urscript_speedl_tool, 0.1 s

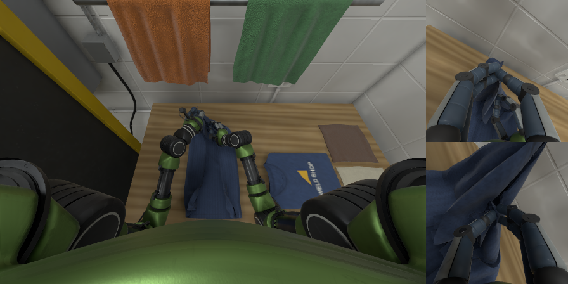R -9 660 455, -48 28 83, 32 -83 46, 0, tips 0 -8 147, 12 7 147, -12 7 148. L -83 541 451, 0 41 91, 91 -38 17, 0, tips 0 5 145, 12 -4 146, -12 -6 145. Base. Head 0 62. Camera 1550, 0 88 47, 100 0 0

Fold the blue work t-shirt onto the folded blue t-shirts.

speedl(in_tool([-0.014, 0.047, -0.042, 0.00, 0.00, 0.00]), a=5) # right
rq_move(255) # right
set_thumb([0.000, 0.000, 0.000]) # right
set_index([0.000, 0.000, 0.000]) # right
set_middle([0.000, 0.000, 0.000]) # right
speedl(in_tool([0.000, 0.000, 0.000, 0.00, 0.00, 0.00]), a=5) # left
rq_move(255) # left
set_thumb([0.000, 0.000, 0.000]) # left
set_index([0.000, 0.000, 0.000]) # left
set_middle([0.000, 0.000, 0.000]) # left
set_base([0.000, 0.000, 0.00])
set_head([0.00, 0.00])
